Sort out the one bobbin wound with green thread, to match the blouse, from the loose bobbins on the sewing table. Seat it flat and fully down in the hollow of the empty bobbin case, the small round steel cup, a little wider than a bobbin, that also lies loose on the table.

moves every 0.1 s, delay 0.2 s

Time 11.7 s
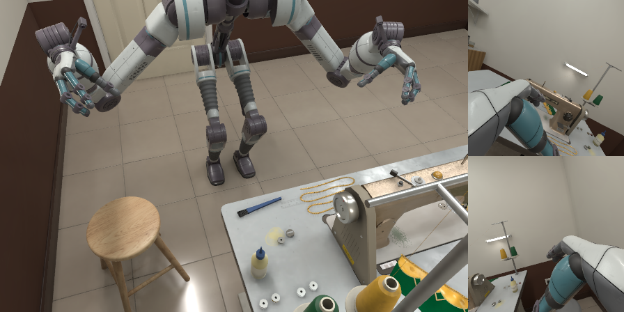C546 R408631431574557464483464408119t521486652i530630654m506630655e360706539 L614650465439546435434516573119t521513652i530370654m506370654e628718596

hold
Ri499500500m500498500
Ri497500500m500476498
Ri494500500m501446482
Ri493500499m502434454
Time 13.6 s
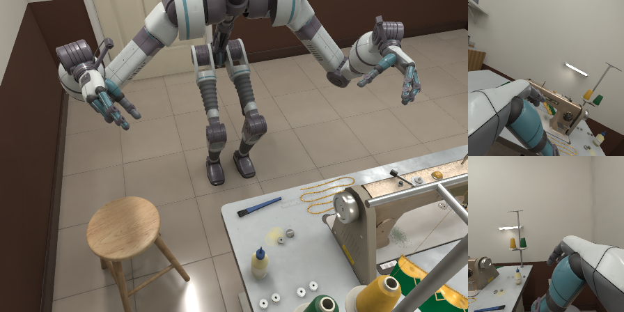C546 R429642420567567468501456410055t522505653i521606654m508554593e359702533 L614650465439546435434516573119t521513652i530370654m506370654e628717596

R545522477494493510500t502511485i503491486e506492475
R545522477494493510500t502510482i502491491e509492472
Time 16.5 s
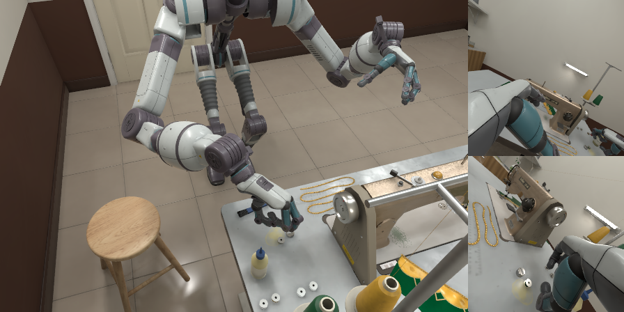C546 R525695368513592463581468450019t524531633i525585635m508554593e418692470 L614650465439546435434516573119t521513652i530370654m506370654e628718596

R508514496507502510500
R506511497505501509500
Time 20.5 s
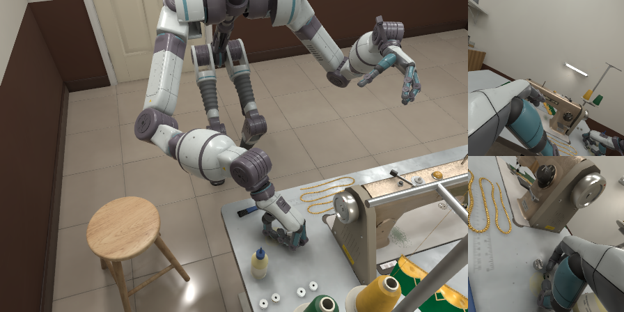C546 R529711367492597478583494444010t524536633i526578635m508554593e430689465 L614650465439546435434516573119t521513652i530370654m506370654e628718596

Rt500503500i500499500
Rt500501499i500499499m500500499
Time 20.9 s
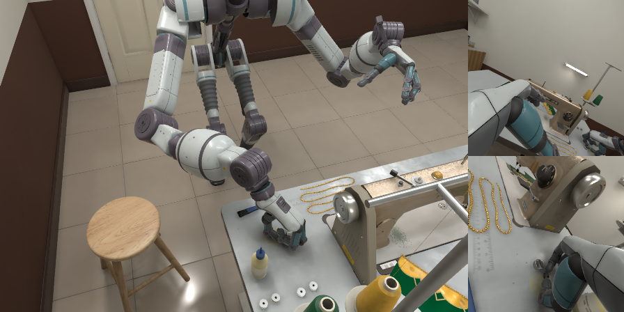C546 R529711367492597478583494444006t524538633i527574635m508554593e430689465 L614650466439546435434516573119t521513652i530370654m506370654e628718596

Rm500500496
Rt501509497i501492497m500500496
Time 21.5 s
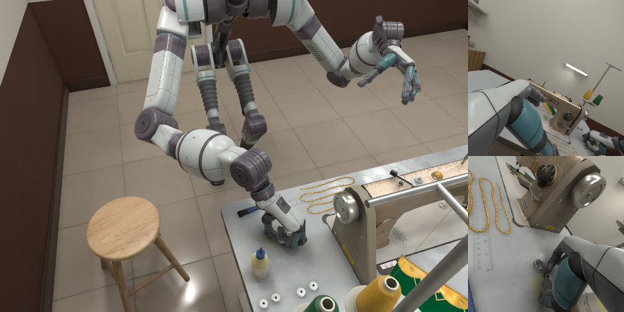C546 R529711367492597478583494444005t524539633i527573635m509554586e430689465 L614650466439546435434516573119t521513652i530370654m506370654e628718596

Rm500500496
R499503500
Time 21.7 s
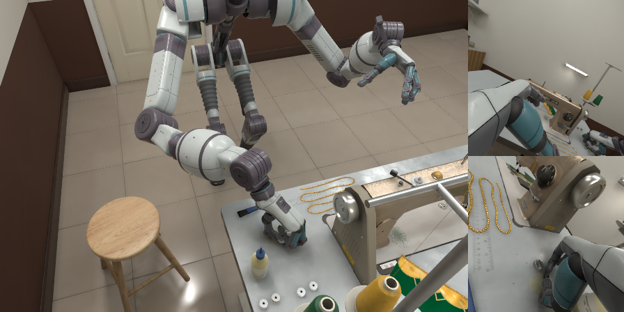C546 R529711367492597478583494444005t524539633i527573635m509554583e430689465 L614650466439546435434516573119t521513652i530370654m506370654e628718596

R500500500
R500497500i502491496m500502498
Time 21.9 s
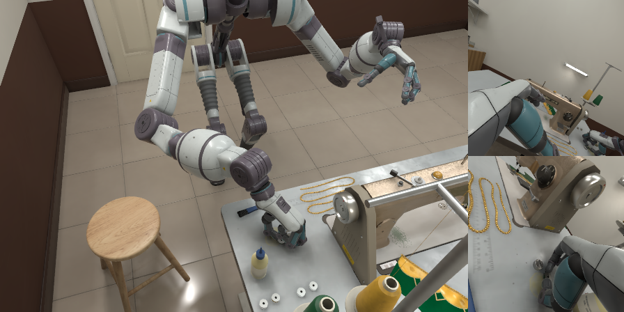C546 R529711367492597478583494444005t524539633i527573635m509554582e430689465 L614650466439546435434516573119t521513652i530370654m506370654e628718596

R500493500500499500500t501508497i501493496
R500487500500498500500t501505498i501495497
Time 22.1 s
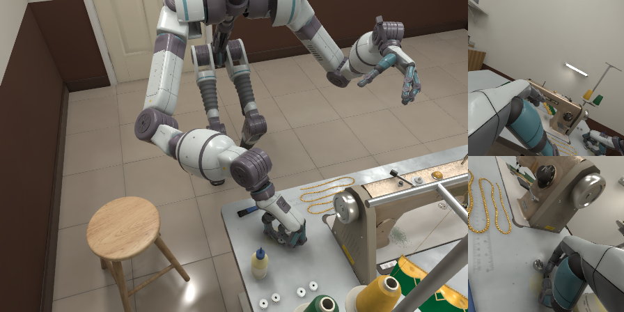C546 R529711367492597479583494444005t524538633i527573636m509554580e430689465 L614650465439546435434516573119t521513652i530370654m506370654e628718596

R499481500500497500500t501504499i501496498
R501477502500495500500
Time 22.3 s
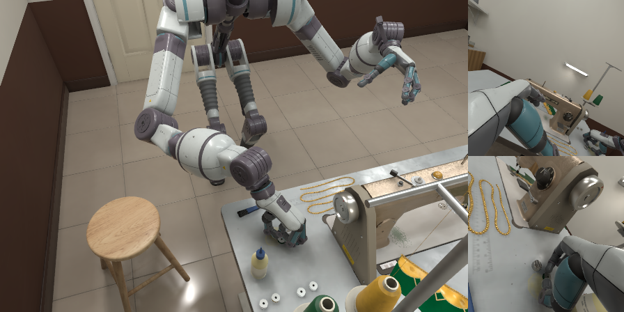C546 R529709367492597479583494445006t524538633i527573636m509556579e430688464 L614650465439546435434516573119t521513652i530370654m506370654e628718596

R503475505500492500500
R506478510500488500500
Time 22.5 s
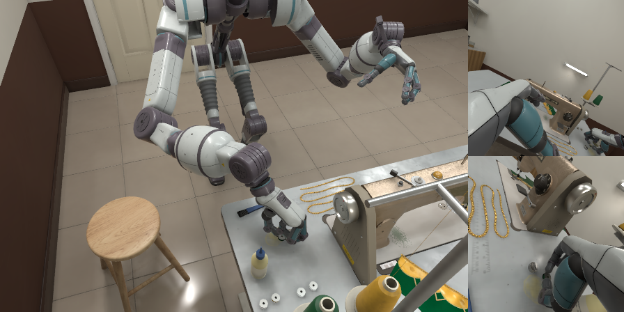C546 R529705367493597478585494447006t524538633i527573636m509556579e430686464 L614650465439546435434516573119t521513652i530370654m506370654e628718596

R508487516500485500500
R511495520500484500500
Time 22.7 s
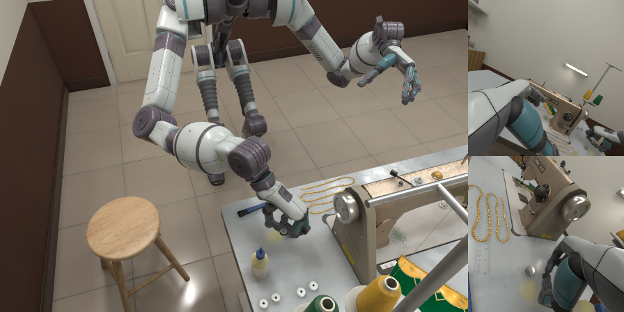C546 R530699369494597477588494453006t524538633i527573636m509556579e430684462 L614650465439546435434516573119t521513652i530370654m506370654e628718596

R512500521501483500500t501505498i500495497
R511507519501483500500t501506498i501494497
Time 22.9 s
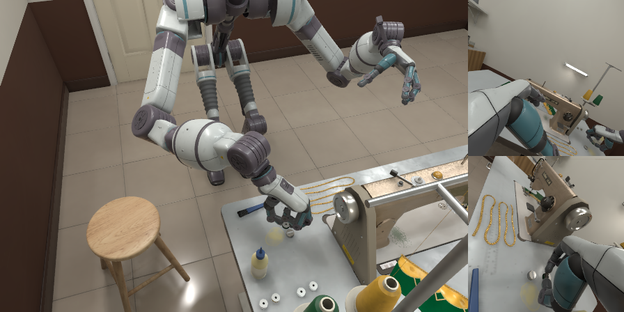C546 R532697372497597476593494464006t524538633i527573636m509556578e430683462 L614650465439546435434516573119t521513652i530370654m506370654e628718596

R509516515501485500500t501507497i501493496
R506523510501488500500t501508497i501492496
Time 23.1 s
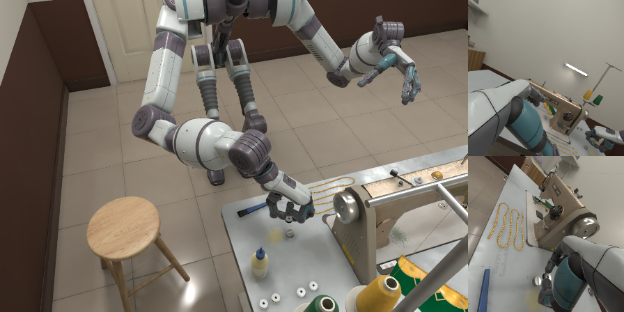C546 R535697376499597476596494473006t524538633i527573636m509556579e430683462 L614650465439546435434516573119t521513652i530370654m506370654e628718596

R502526504501492500500t501507497i501493496
R500523501501496500500t501504499i501496498
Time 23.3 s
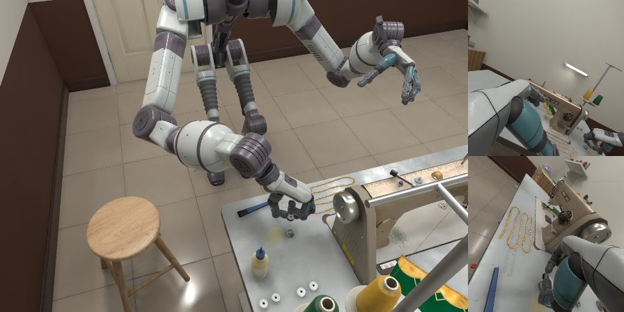C546 R537701380502597476599495487006t524538633i527573635m509556578e430684463 L614650465439546435434516573119t521513652i530370654m506370654e628718596

R500517500501498500500
R500511500500498500500
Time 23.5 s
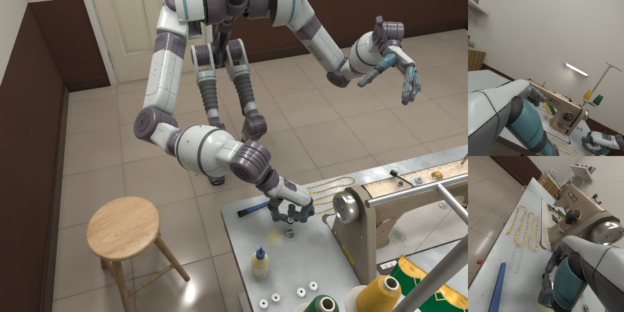C546 R537705380503597477599495491006t524538633i527573635m509556578e430686464 L614650465439546435434516573119t521513652i530370654m506370654e628718596

R500507500
R500504500
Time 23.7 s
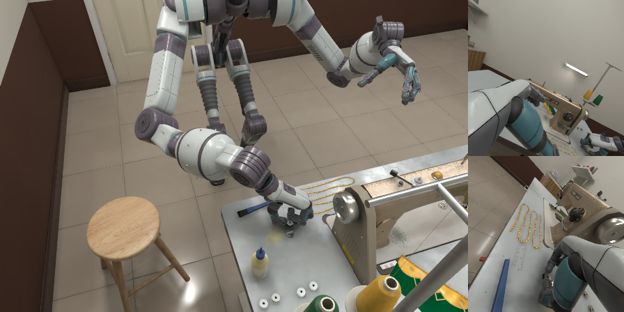C546 R537710380504597478600495493006t524538633i527573635m509556578e431688464 L614650465439546435434516573119t521513652i530370654m506370654e628718596

hold
hold
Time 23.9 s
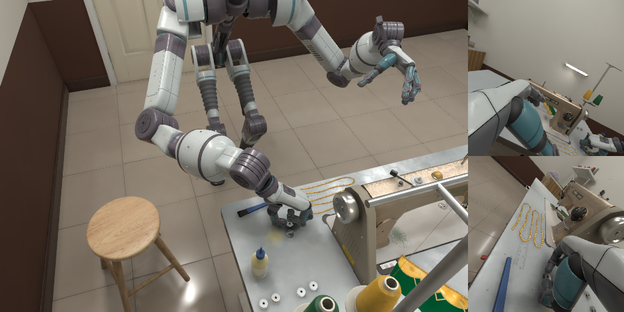C546 R537711380504597477600495494006t524538633i527573635m509556578e431688465 L614650465439546435434516573119t521513652i530370654m506370654e628718596

Rt500502499i500498499
R500500500t500501500i500499500
Rt500499500i500501500
R500499499
Rt500499500i500501500
R500498500t500498500i500501500
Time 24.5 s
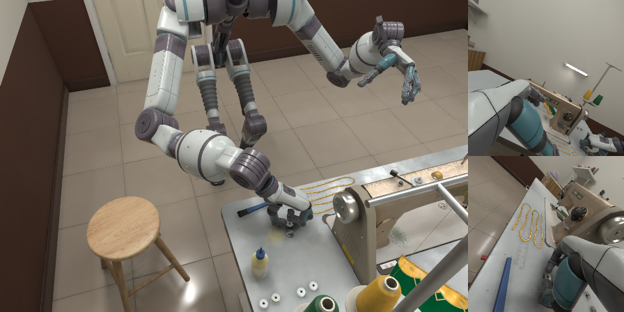C546 R537711380504597477600495494007t524537633i527573636m509556578e431688465 L614650465439546435434516573119t521513652i530370654m506370654e628718596

R500494500t500495500i499505500
R499490499t500493501i499510500m500499506
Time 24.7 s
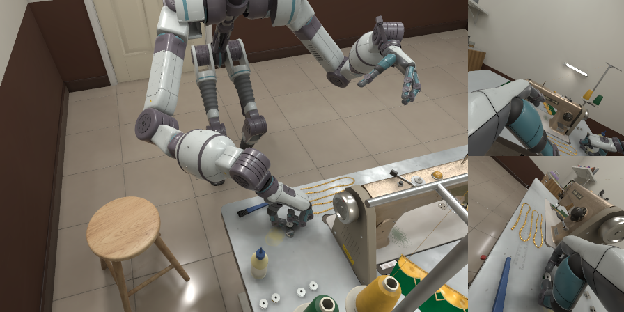C546 R537711380504597477600495494008t524537633i527574636m509556578e431688465 L614650465439546435434516573119t521513652i530370654m506370654e628718596

R499488495t500492500i498511499m500498509
R499489491t500496500i499508500m500498509
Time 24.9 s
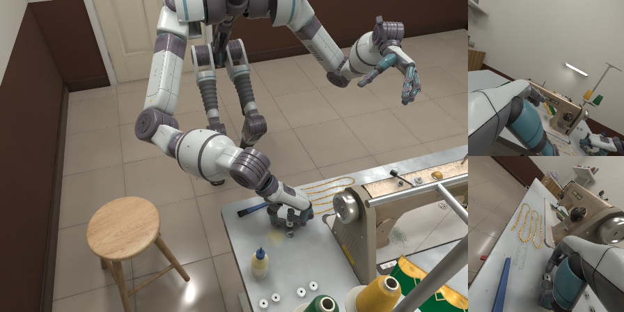C546 R537710380504597477600495494011t524535633i527576636m509556578e431688464 L614650465439546435434516573119t521513652i530370654m506370654e628718596

R500493486t500500499m500500507
R499499484i500501500m500501505
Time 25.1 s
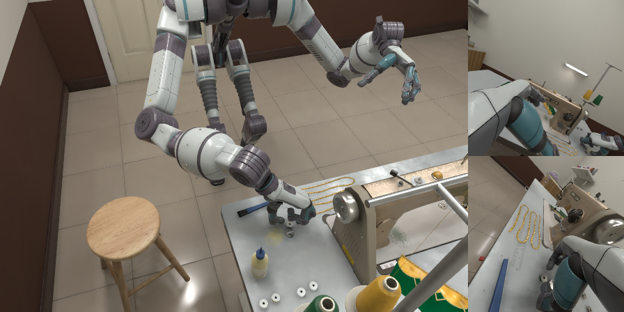C546 R537707379504597477600495494019t524529634i526584635m509554584e431687464 L614650465439546435434516573119t521513652i530370654m506370654e628718596

R499502486
R500502490m500500502
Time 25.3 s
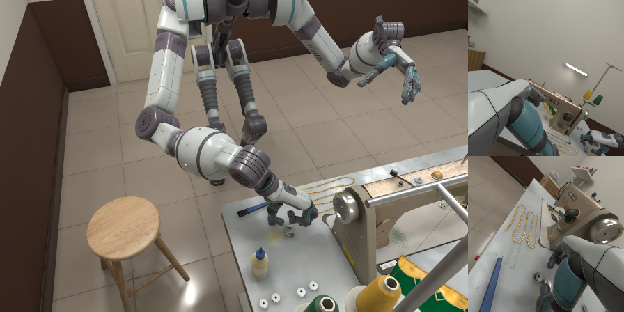C546 R537706378504597477600495494022t524528634i525587635m509554588e433685462 L614650465439546435434516573119t521513652i530370654m506370654e628718596

R500500495
hold
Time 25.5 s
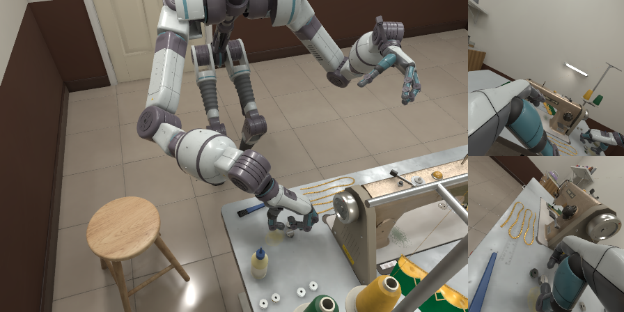C546 R537706373504597478600495494021t524529633i525587635m509555592e434684462 L614650465439546435434516573119t521513652i530370654m506370654e628718596

hold
hold
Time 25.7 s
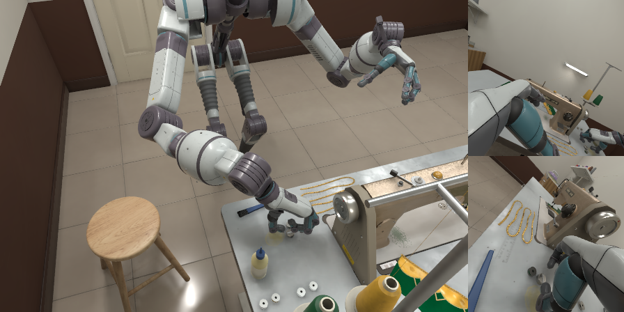C546 R537706372504597478600495494021t524529633i525587635m509554592e435683461 L614650465439546435434516573119t521513652i530370654m506370654e628718596

hold
R500502500
R500504501
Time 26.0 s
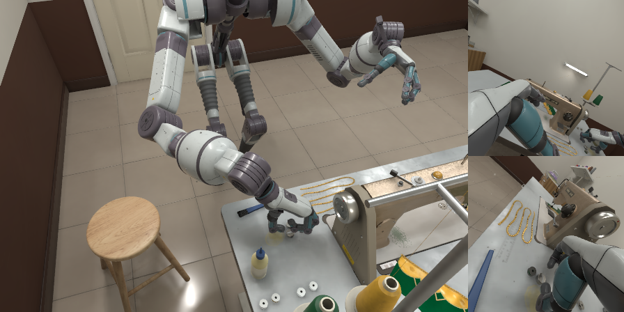C546 R537706372504597477600495494021t524529633i525587635m509554593e435683461 L614650465439546435434516573119t521513652i530370654m506370654e628718596

R501505501
R501505500
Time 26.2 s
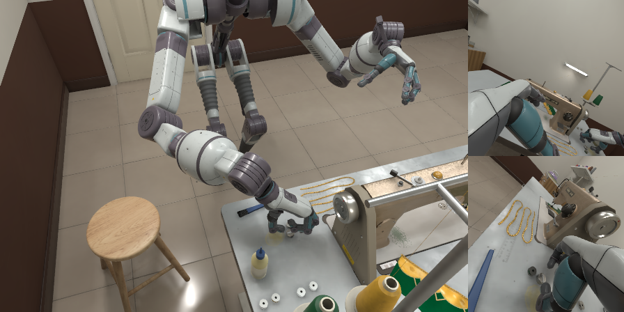C546 R537707372504597477600495494021t524529633i525587635m509554593e435683461 L614650465439546435434516573119t521513652i530370654m506370654e628718596

R500505500
R500505500
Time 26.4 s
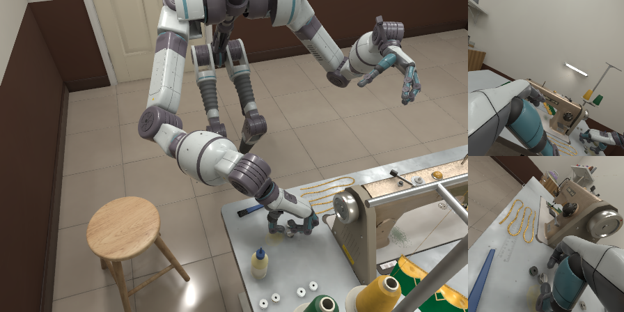C546 R537708372504597477600495494021t524529633i525587635m509554593e435684462 L614650465439546435434516573119t521513652i530370654m506370654e628718596

R500505500
R500505500
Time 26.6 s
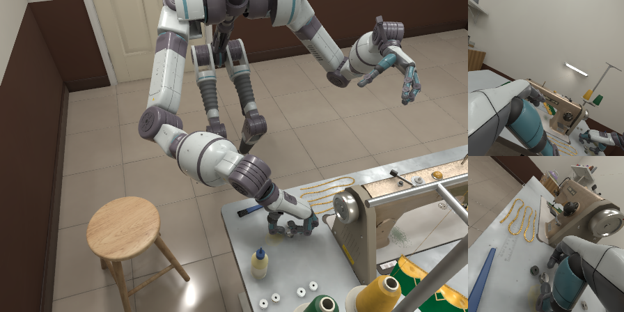C546 R537709372504597477600495494021t524529633i525587635m509554593e435684462 L614650465439546435434516573119t521513652i530370654m506370654e628718596

R500504500
R500504500
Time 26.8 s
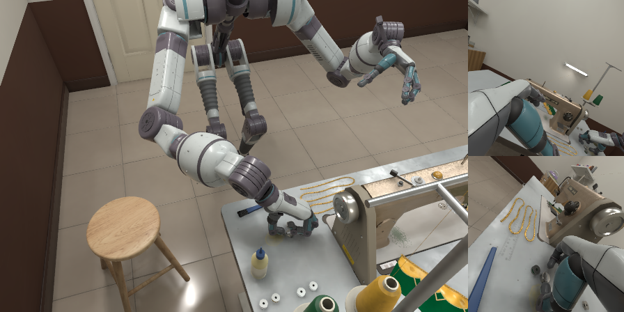C546 R537710372504597477600495494021t524529633i525587635m509554593e435685462 L614650465439546435434516573119t521513652i530370654m506370654e628718596

R500504500
R500504500
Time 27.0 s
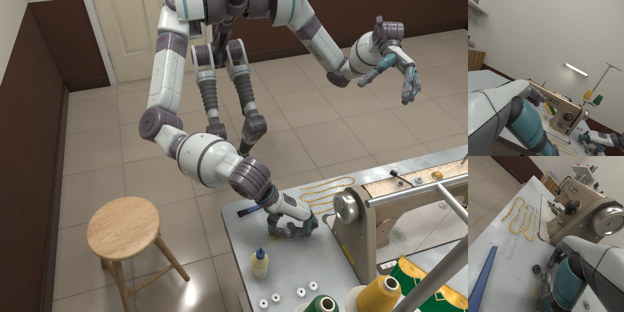C546 R537711372504597477600495494021t524529633i525587635m509554593e435685462 L614650465439546435434516573119t521513652i530370654m506370654e628718596

R500500500
hold
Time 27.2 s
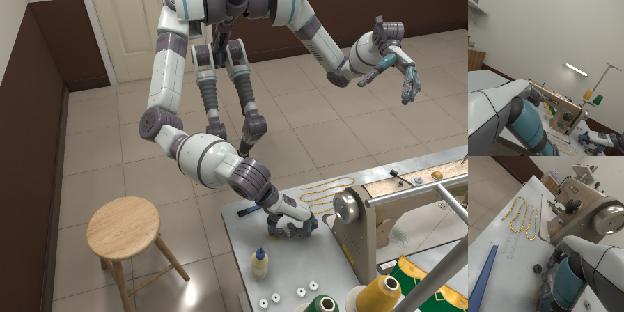C546 R537711372504597477600495494021t524529633i525587635m509554593e435685462 L614650465439546435434516573119t521513652i530370654m506370654e628718596

hold
hold
hold
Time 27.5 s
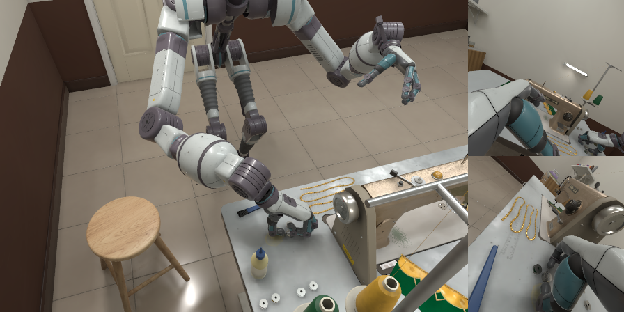C546 R537711372504597477600495494021t524529633i525587635m509554593e435685462 L614650465439546435434516573119t521513652i530370654m506370654e628718596

hold
Rt500501500i500499500
Rt500504500i500495500
Rt500505500
Ri500495500
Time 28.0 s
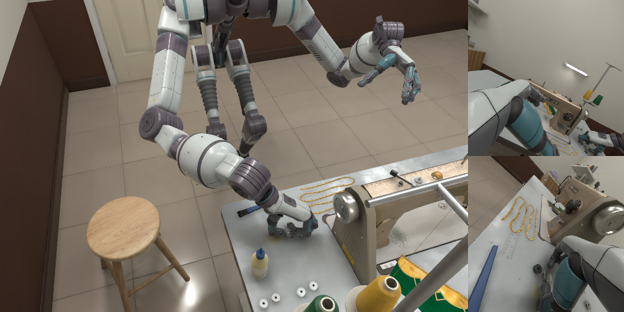C546 R537711372504597477600495494020t524530633i525586635m509554593e435685462 L614650465439546435434516573119t521513652i530370654m506370654e628718596

Ri500495500
R500501500t500501500i500495500
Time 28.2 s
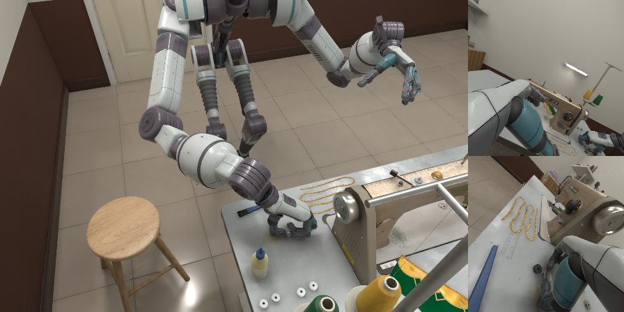C546 R537711372504597477600495494015t524533633i526583635m509554593e435685462 L614650465439546435434516573119t521513652i530370654m506370654e628718596

Rt500502500i500495500
Rt500503500i500495500
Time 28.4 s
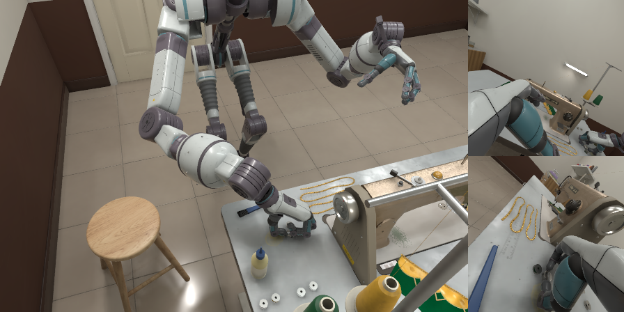C546 R537711372504597477600495494012t524535633i526580635m509554593e435685462 L614650465439546435434516573119t521513652i530370654m506370654e628718596

R500502500t500499500i500500501
Rt500501499i500498499m500500499
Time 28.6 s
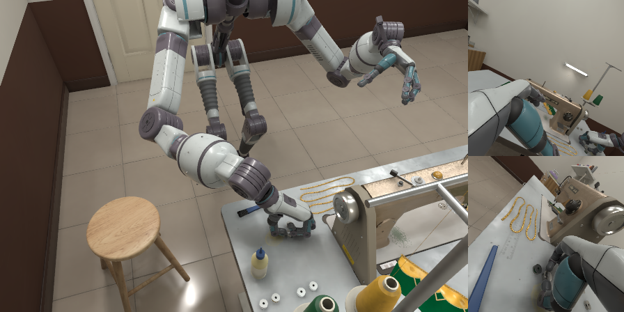C546 R537711372504597477600495494010t524536633i526577635m509554593e435686462 L614650465439546435434516573119t521513652i530370654m506370654e628718596

R499503500t501504498i501496498m500500496
Rt501507497i501494497
R500503500t501506498m500500496
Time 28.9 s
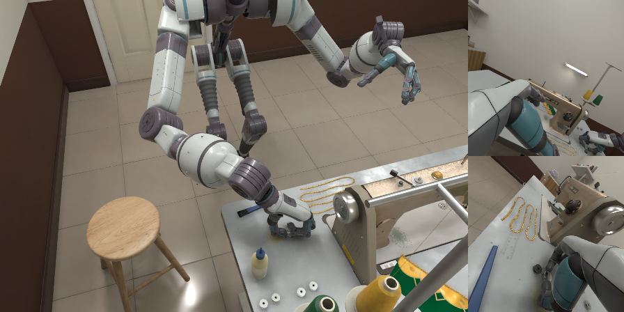C546 R537711372504597477600495494010t524535633i526576635m509554592e435686462 L614650465439546435434516573119t521513652i530370654m506370654e628718596

Rt501507499i501493498m500500496
R500503500m500500496
